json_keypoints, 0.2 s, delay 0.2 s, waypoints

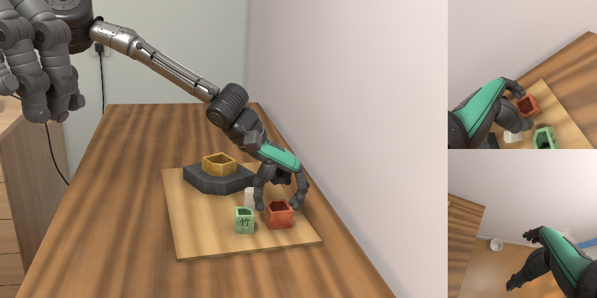R 496 32 1181, 0 0 -100, 100 0 0, 96, tips 15 -12 123, 21 106 124, 4 106 125, -13 107 122, -28 104 102. L 634 493 854, -1 0 -100, -87 -49 1, 53, tips 15 -12 124, 23 -81 126, 6 -80 126, -10 -40 66, -21 -39 59. Base. Camera 724 -172 1252, -27 88 -40, 95 30 3
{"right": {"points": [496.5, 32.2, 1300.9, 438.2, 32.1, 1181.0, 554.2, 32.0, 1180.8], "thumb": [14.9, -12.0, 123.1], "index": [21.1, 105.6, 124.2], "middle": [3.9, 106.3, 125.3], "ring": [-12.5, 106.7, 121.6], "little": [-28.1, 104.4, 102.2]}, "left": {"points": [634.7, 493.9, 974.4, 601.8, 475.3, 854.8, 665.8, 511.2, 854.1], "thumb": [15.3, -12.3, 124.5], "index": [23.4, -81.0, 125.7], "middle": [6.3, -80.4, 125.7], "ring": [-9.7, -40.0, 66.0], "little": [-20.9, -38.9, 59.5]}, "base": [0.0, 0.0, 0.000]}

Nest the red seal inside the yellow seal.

{"right": {"points": [495.7, 31.9, 1301.2, 437.5, 31.9, 1181.2, 553.5, 31.8, 1181.1]}, "left": {"points": [635.3, 494.1, 971.2, 613.8, 481.8, 851.4, 655.1, 505.4, 851.0], "thumb": [15.3, -29.1, 122.8], "index": [23.5, -69.8, 124.9], "middle": [6.3, -68.5, 124.3], "ring": [-9.7, -40.0, 65.0], "little": [-20.9, -38.9, 58.5]}, "base": [-0.2, 0.2, 0.000]}
